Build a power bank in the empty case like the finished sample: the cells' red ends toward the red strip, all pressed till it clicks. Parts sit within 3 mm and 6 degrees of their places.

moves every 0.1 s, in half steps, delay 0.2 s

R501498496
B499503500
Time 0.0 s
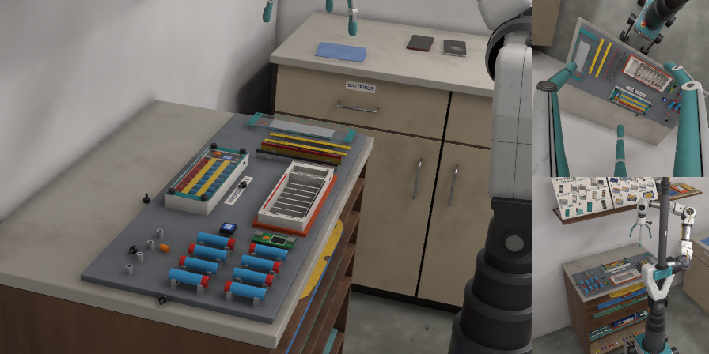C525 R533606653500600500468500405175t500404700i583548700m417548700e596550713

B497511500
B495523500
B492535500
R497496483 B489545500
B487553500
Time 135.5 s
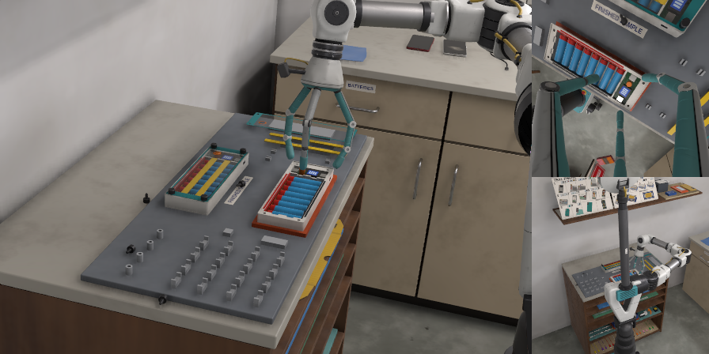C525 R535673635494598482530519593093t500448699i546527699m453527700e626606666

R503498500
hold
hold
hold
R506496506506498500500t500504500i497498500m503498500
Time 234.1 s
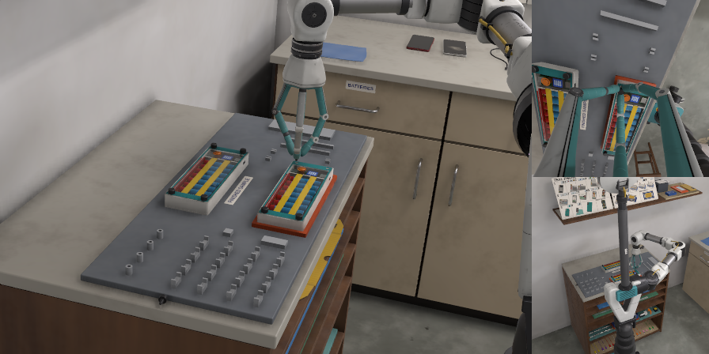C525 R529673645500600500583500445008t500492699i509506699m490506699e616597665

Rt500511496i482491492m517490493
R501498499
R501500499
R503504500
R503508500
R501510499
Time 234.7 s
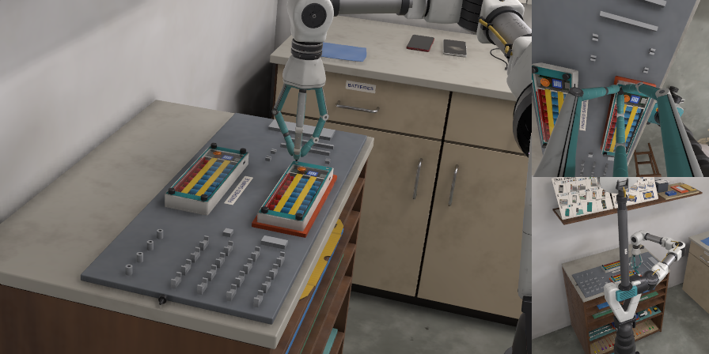C525 R529674645500600500583500445008t500492699i508506699m490506699e616597665

R501510499
R501510499
R501512499
R501514499499500499500
R501514499i483491493m518492493
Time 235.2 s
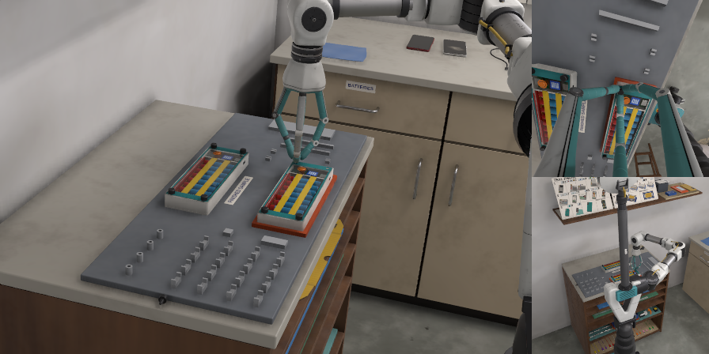C525 R529675645500600500583501445008t500492699i508506699m489505699e616598665

hold
hold
R501498499
hold
hold
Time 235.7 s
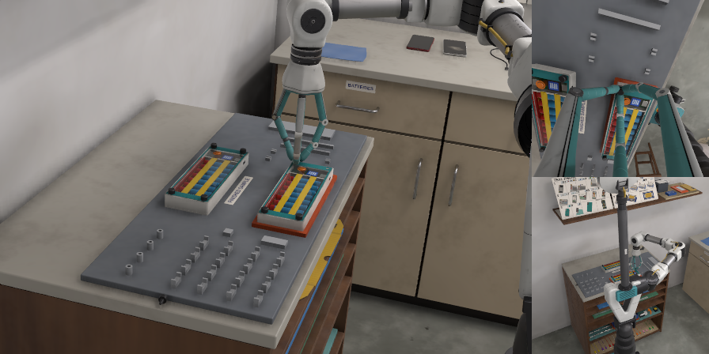C525 R529676645500600500583500445007t500492699i508506698m490506699e616598665

hold
R501498499
hold
hold
hold
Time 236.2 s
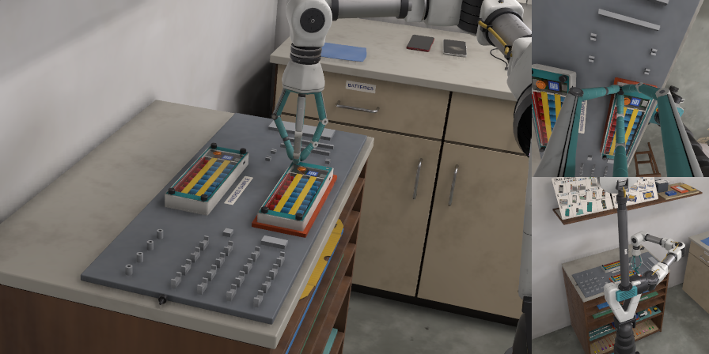C525 R529676645500600499583500445008t500492699i508506699m490506699e616598665

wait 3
Rm519492492
hold
Rt500506498i491495496m511496496
Rt500501500i499499500m501499500
Rt500499500i501500500m499500500
Rt500498500i501500500m499500500
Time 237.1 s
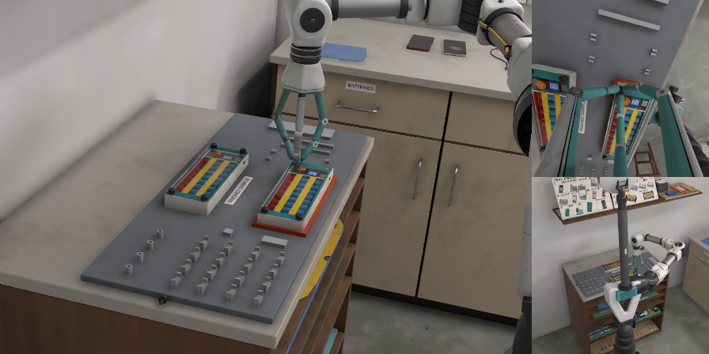C525 R529676645500600499583500445008t500492699i508506699m489506699e616598665

Rt500498500i501501500m499501500
Rt500497500i502501500m498501500
R501496496m498501500
Rt500497500
R501492496i501500500m501500500
R506484494t500498500i502500500m501500500
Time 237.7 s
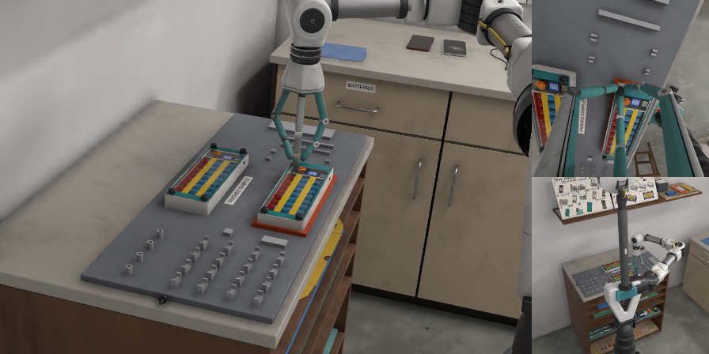C525 R529676645500600500583500445016t500487699i511508699m486508699e616598665

R507480493
hold
hold
hold
R499492499
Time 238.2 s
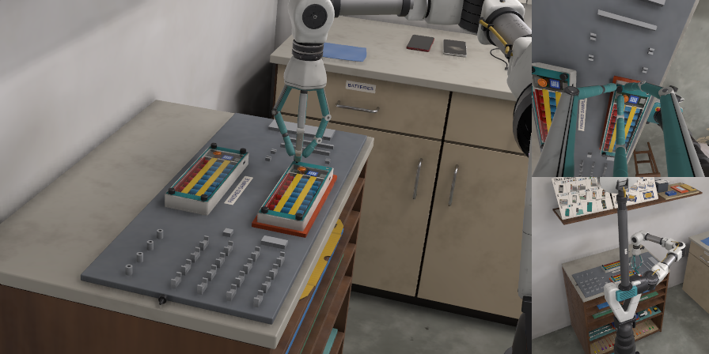C525 R530674645500600500583500445019t500485699i513508699m486508699e616597665

R497488497503500500500
R497488497
hold
hold
hold
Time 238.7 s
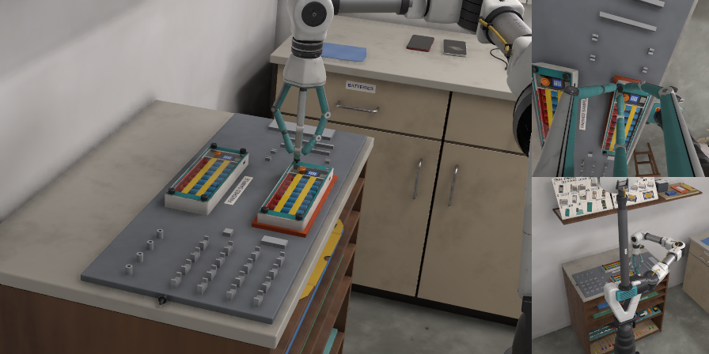C525 R529673645500600501583500445019t500485699i514508699m486508699e616597665

Rt500502500i498499500m502499500
R501496496t500504500i496498500m504498500
Rm504498500
Rt500504500i496498500m504498500
Rt500504500i497498500m504497500
Rt500504500i497498500
Rt500504500i497498500m504497500
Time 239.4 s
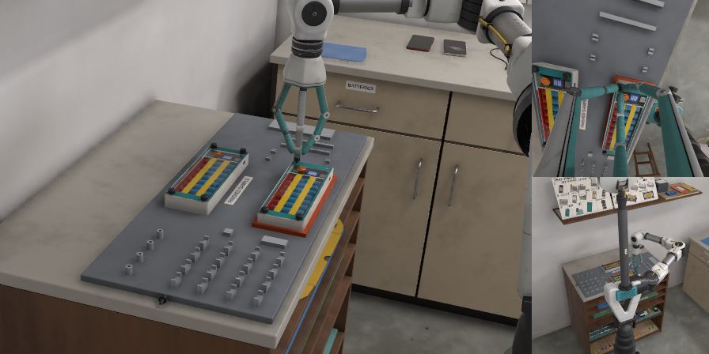C525 R529672644500600501583500445009t500489699i509506699m491506699e616597665

Rt500504500i496498500m504498500
R501498499t500504500i496498500m504498500
R501502499499500501500t500501499i498499499m502499499
R503508497t500505498i494496497m507496497
R503512497
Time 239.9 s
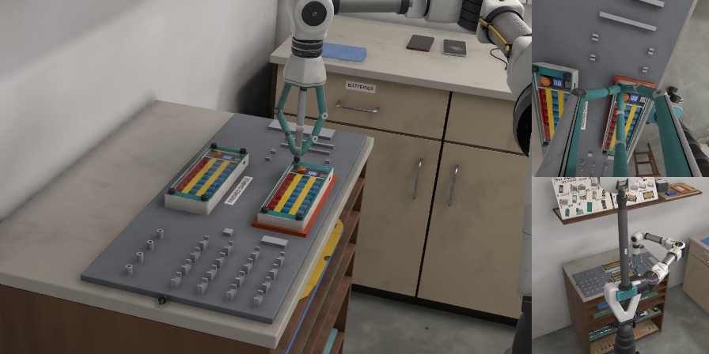C525 R529672645500600501583500445000t500494700i506504700m495503700e616597665

R503510497
R501510499
Rt500507498i491495497m509495497
Rt500508498i490495497m510494496
hold
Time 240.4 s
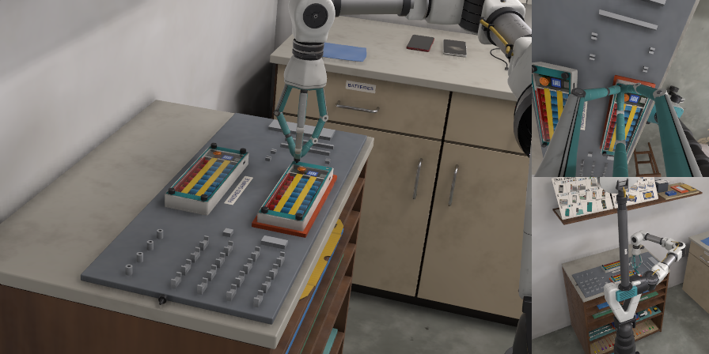C525 R529674644499600500583500445000t500495699i506503699m495503699e616598665

hold
R504516499
R506524500
R506524500
hold
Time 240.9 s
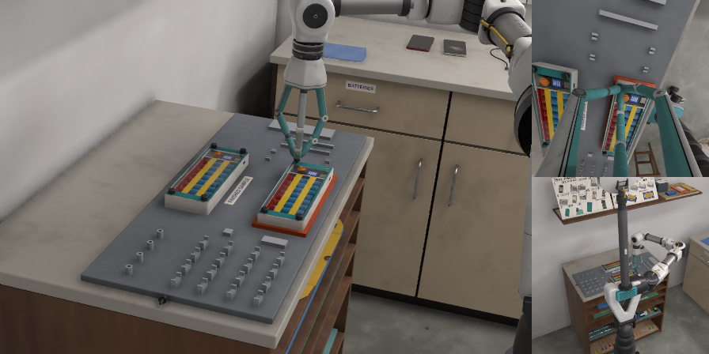C525 R529674644499600500583501445000t500495700i506503699m495503699e616598665

R501508499
R501498499
R501496499
hold
Rt500507497
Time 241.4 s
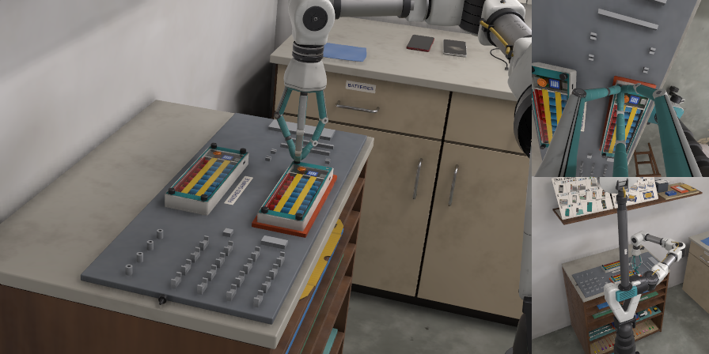C525 R529675644500600500583500445000t500495700i505504700m495503700e616598665

hold
hold
R499484493501502501500t500505498i493495497m509495497
R495470483503506503500t500498499i499499498m502499498
R482468450506516509500t500491500i506503500m494503500
R469478416511528514500t500490500i509505500m491505500e465478489
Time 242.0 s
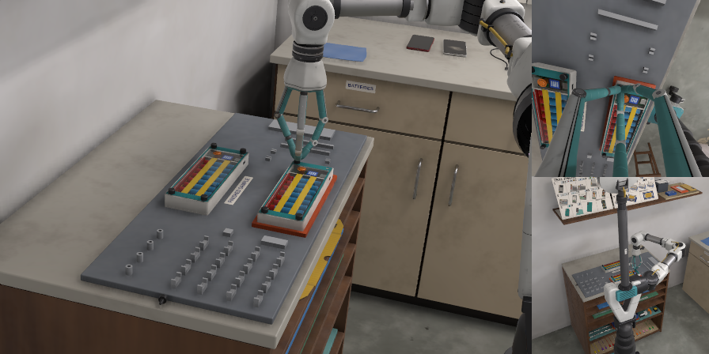C525 R529674645500600500583500444000t500495699i505503699m495503700e616598665

R455490385518540519500e435466482
R444494365521548522500e404458470
R440498355524552522500e372450451
R438498352526554522500
R438498352529554519500
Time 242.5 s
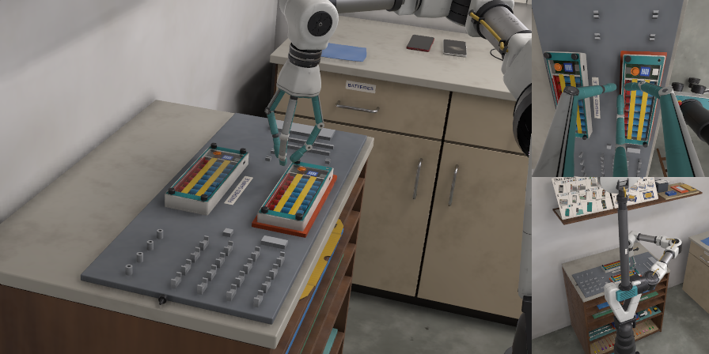C525 R521670628490599511568515428019t500484699i514508699m487508700e606592662

R438500352529554516500
R435500352531554515500e320470348
R435502352531554512500e331478322
R433500350532554510500
R432502352532554508500
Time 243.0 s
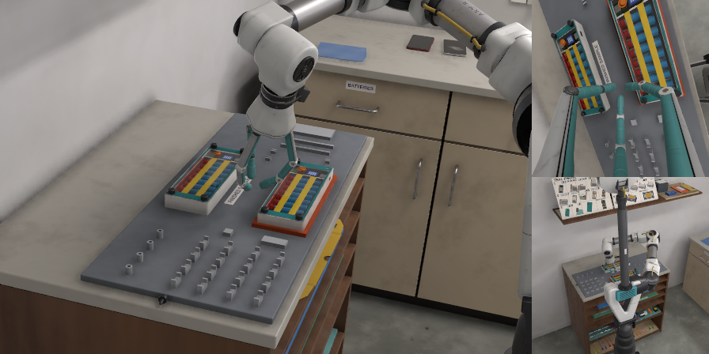C525 R506670598487592537532539414019t500484699i514508699m486508700e567581639

R430502353532552505500
R433504356532552502500
R440506369531546501500e442554273
R447510387527540499500e467564290
R460516419518528499500e486564341
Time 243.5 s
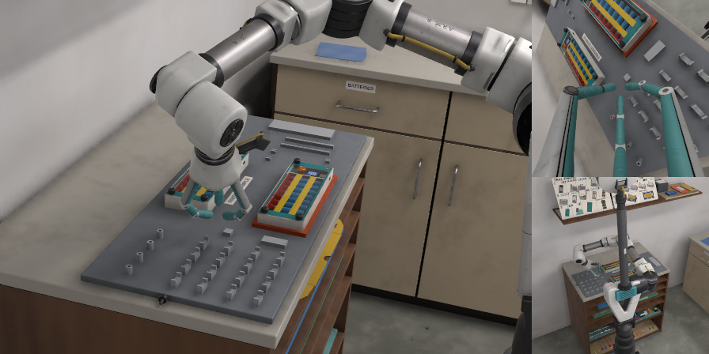C525 R492670567505579561495561421019t500484699i514508699m486508700e538585592

R477528450511516500500
R490524479
R499514493501502501500
hold
hold
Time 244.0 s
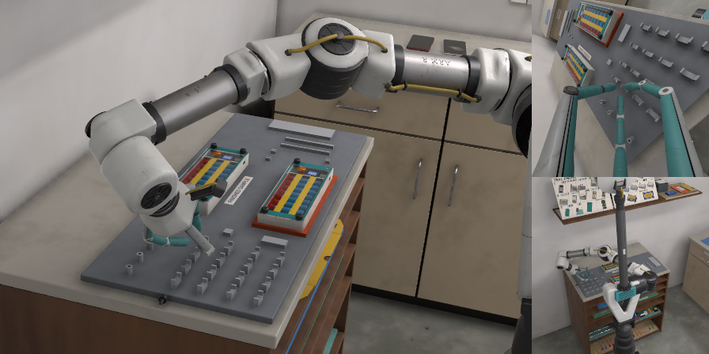C525 R484674551520569569481572433019t500484699i514508699m486508700e533597559

R501498501
hold
B500506500
B500519500
B500535500
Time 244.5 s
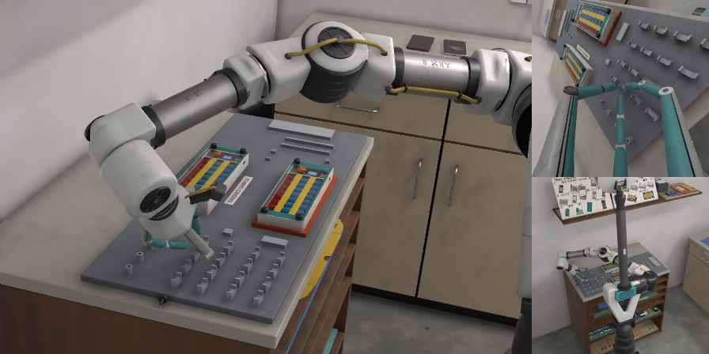C525 R484675551520570569481572433019t500484699i514508699m486508700e533598559

B500549500
B500558500
B500559500
B500555500
B500546500
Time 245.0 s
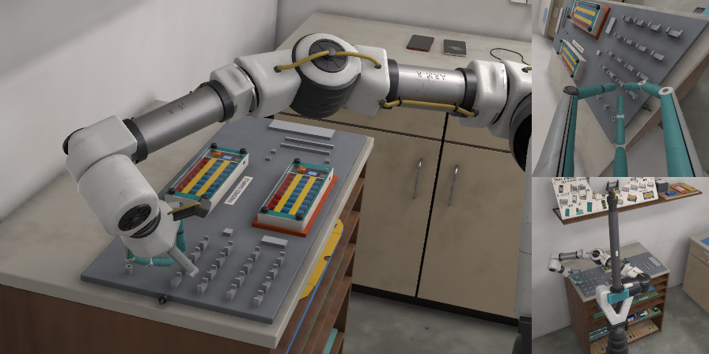C525 R478675533520570569481571433019t500484699i514508699m486508700e527599539

B500533500
B500517500
hold
hold
hold
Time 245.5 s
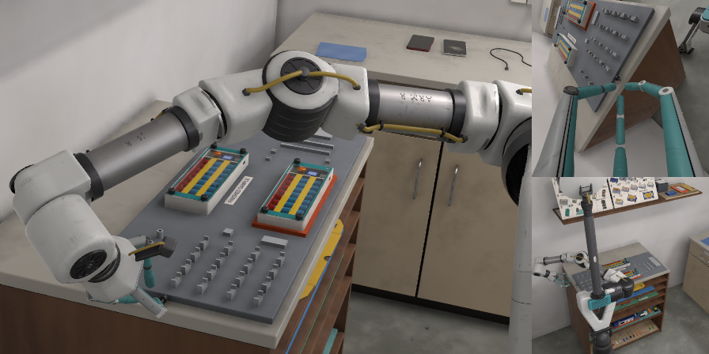C525 R470675510520569569481572434019t500484699i514508699m486508700e520598521

hold
hold
hold
hold
hold
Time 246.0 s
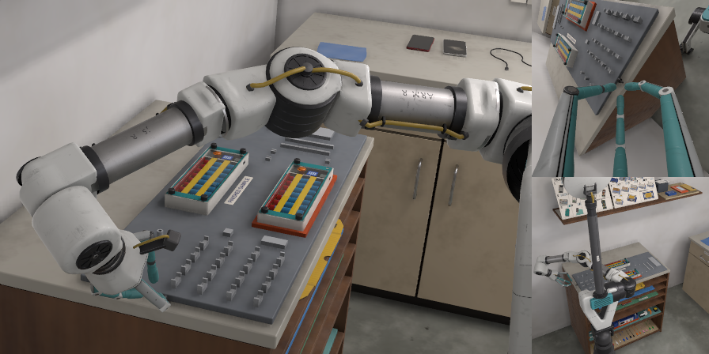C525 R471675513520570569481571433019t500484699i514508699m486508700e520598521

hold
hold
R507504516
R511510534503500500500
R515516553504500499500
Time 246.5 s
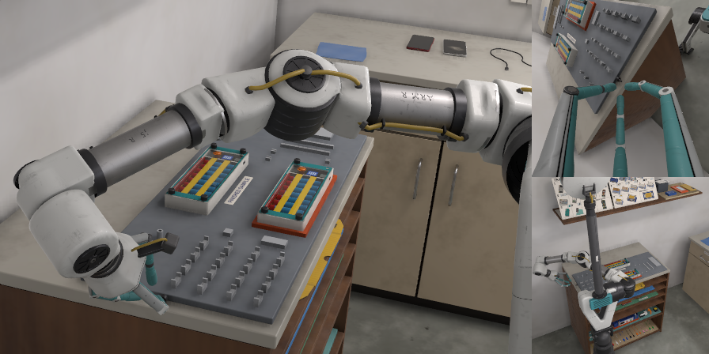C525 R471675512520570569481572433019t500484699i514508699m486508700e520598521

R517518558504500499500
R519520560504500499500
R517522555
R512524536503502500500
R505524517
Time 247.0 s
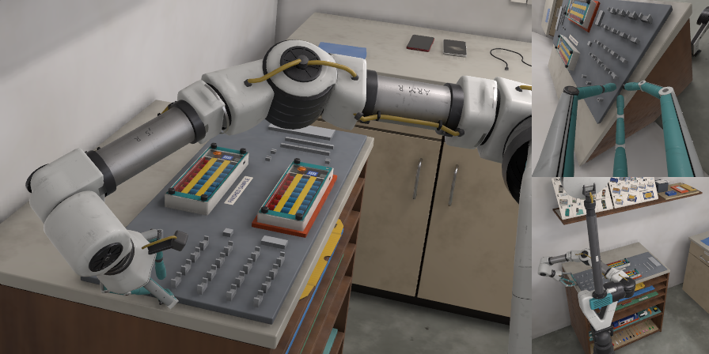C525 R474678523520568571481574435019t500484699i514508699m486508700e520597530

R503524503
R501522499
R503516497
hold
Ri500503501m500504501
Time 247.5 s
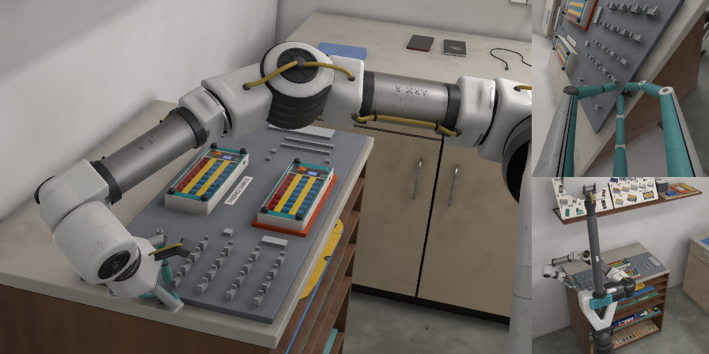C525 R475683528521567571481574436018t500484699i514507699m486506699e519599533

Rm500506501
R503504503i500505502m500507502
Ri500506502m500507502
R501502501499498499500m500507502
R501502501i501507502m500507502
R501506501m500507502
R501510501i501508502m500499500
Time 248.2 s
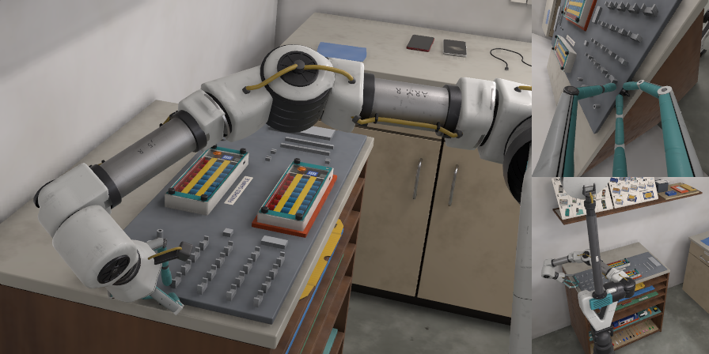C525 R475684527521567571481574436017t500484699i513505699m487506699e519600533

Ri500499500m499498500
Rm499499500
Ri501501500m499500500
hold
hold
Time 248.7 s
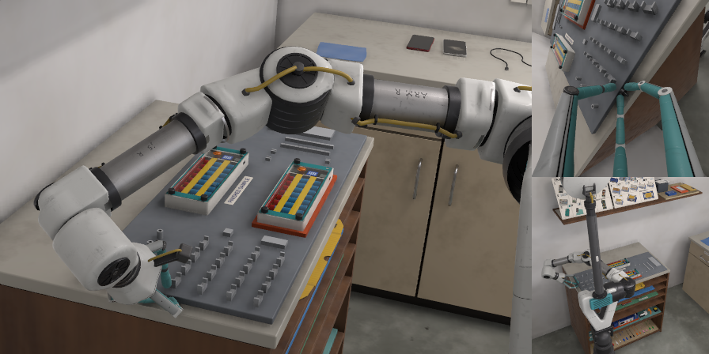C525 R475685527521567571482574436018t500484699i513507700m487507700e519601533

R503500500i500501500m500501500
Rt500504499i494497498m506497498
Rt500505499i493497498m507496498
Rt500504499i494497498
Rt500502499i494497498m507497498
Rm507497498
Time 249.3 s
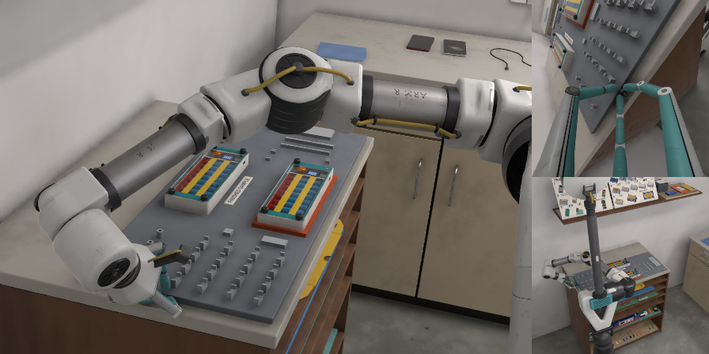C525 R475686527521567571482574435012t500488698i511506698m488506699e519601533

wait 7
Ri495498499
hold
hold
hold
hold
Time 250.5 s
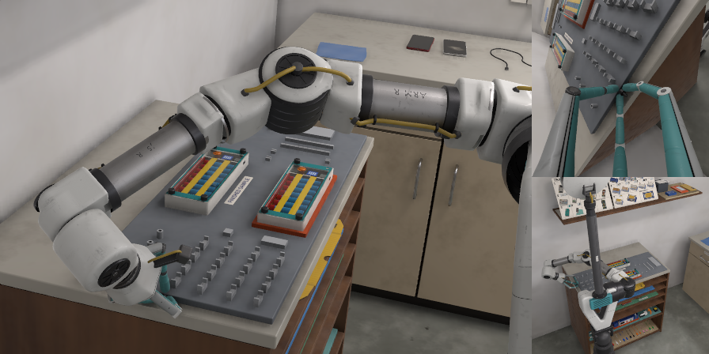C525 R475686527521567571482574435011t500490697i511505698m488506699e519601533

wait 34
R501494499
R501488496
R501476496
R501466496
R503460497
R501462499
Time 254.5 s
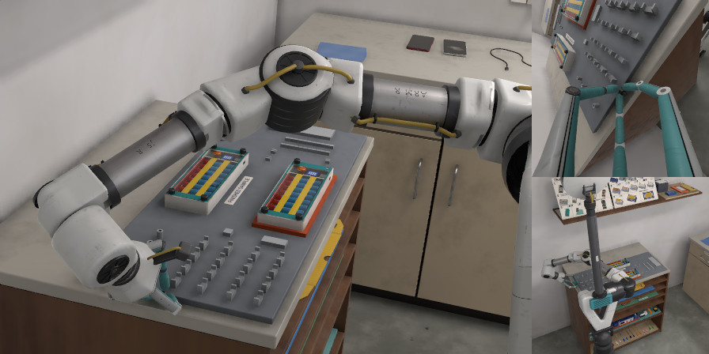C525 R475684527521567571482574435010t500490697i511505699m489504699e519600533

R501472499
hold
hold
hold
R506486509501494499500
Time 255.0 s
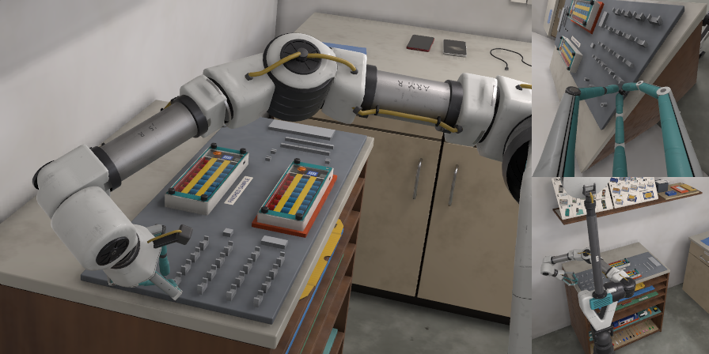C525 R475678527521567571482574435010t500490697i511505699m489504699e520596533

R508476523501482499500
R510476554500458500500
R516484582500436500500
R521492605500420500500
R525494615500414500500
R526496616500412500500
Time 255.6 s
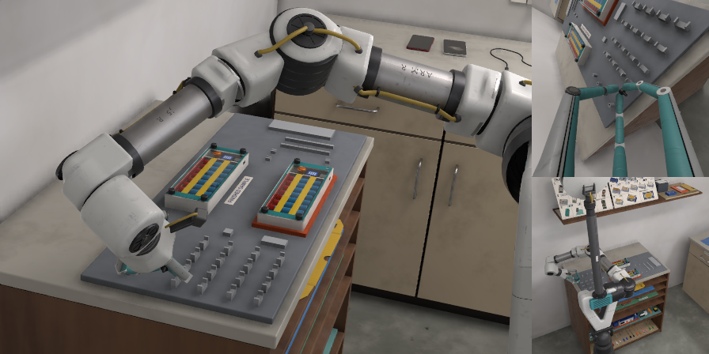C525 R475675535505567574496575433010t500490697i511505699m489504699e522587543

R526498616501410499500e593426652
R525500618500410497500e615438659
R523502614500414497500e633456664
R521514591499430499500e622500652
R516526563500450500500e593534622
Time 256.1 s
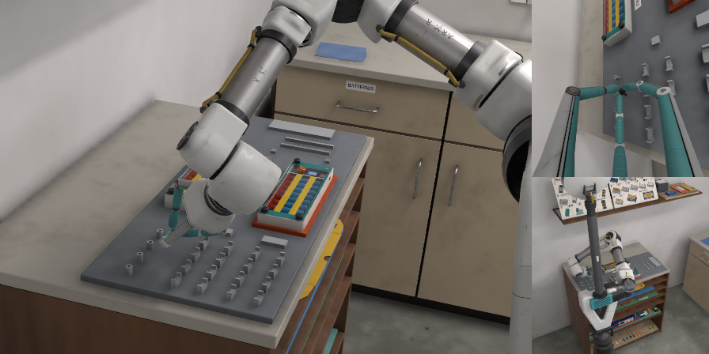C525 R476674561457566561538575446010t500490697i511505699m489504699e540569576

R506536533500472500500e551560584
R501536510e518562550
R500524497e504550530
R501510496e500524511
Re503508506
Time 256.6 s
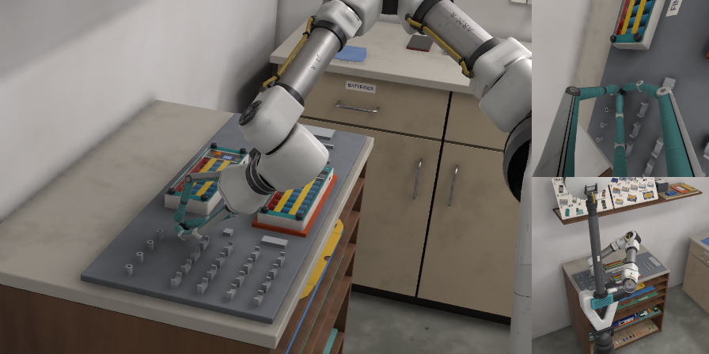C525 R478680573438567541556574463010t500490697i511505699m489504699e559574601

hold
hold
hold
Rt500498501i497500499m503500499
Rt500495502i501502500m499503500
Rt500494502i503504501m496504501
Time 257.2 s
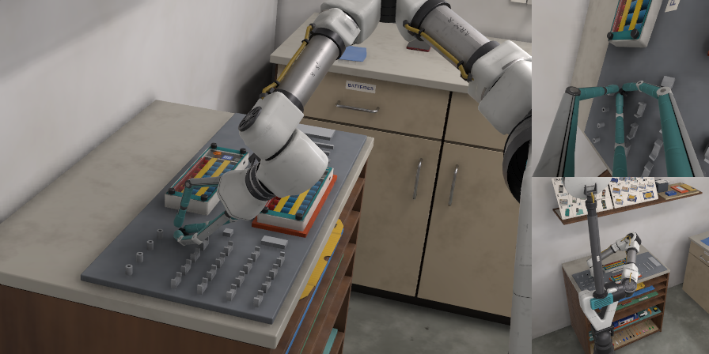C525 R478682573438567542556574463010t500490697i511505699m489504699e558577602

Rt500495501i503504501m496504501
hold
R500496497500500497500t500499500m499501500
R496496501493500487500i501500500e522518526
R490492504482498473500
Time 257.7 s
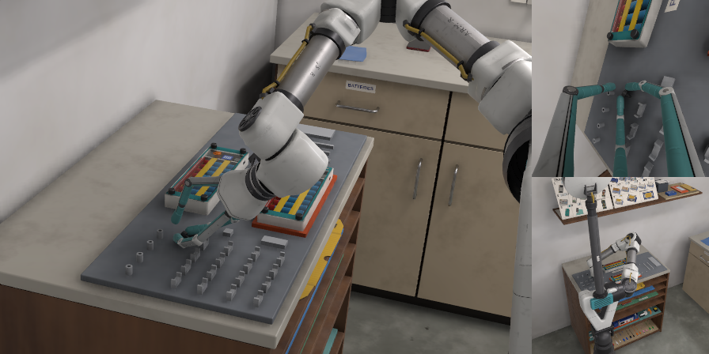C525 R478682573439567542556574463022t500482700i515509700m485509700e559577602

R487492510468498453500e546520542
R481490512459498437500
R477492511453498428500
R474494508452496427500
R479498504456494437500
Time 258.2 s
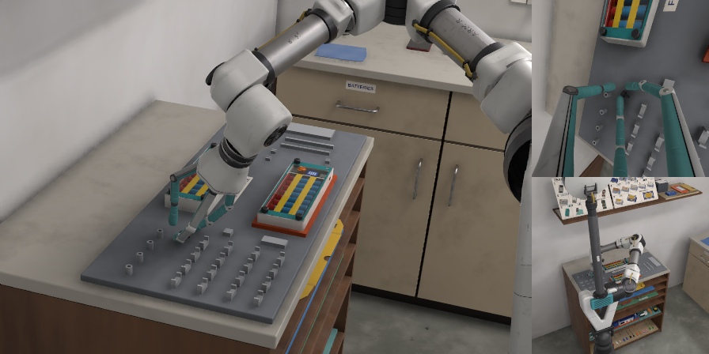C525 R477682574463589527574546451022t500482699i515509700m484508699e564579607

R486498500464496451500
R493498498479498473500
hold
hold
R503496497500498500500
